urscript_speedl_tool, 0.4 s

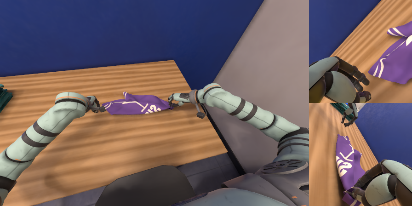R 110 454 326, -23 97 12, -87 -26 43, 0, tips 13 37 102, 16 47 104, 3 47 104. L -266 459 296, 0 100 3, 30 3 -95, 9, tips 11 -28 103, 20 -50 106, 2 -49 106. Base. Head -15 45. Camera 1339, 3 80 60, 100 -4 0

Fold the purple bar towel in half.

speedl(in_tool([0.000, 0.000, 0.000, 0.00, 0.00, 0.00]), a=5) # right
rq_move(255) # right
set_thumb([0.000, 0.000, 0.000]) # right
set_index([0.000, 0.000, 0.000]) # right
set_middle([0.000, 0.000, 0.000]) # right
speedl(in_tool([0.032, -0.069, 0.003, -0.06, -0.01, -0.39]), a=5) # left
rq_move(177) # left
set_thumb([0.003, 0.012, 0.001]) # left
set_index([-0.003, -0.012, -0.001]) # left
set_middle([0.001, -0.012, 0.000]) # left
set_base([0.000, 0.000, 0.000])
set_head([0.00, 0.00])
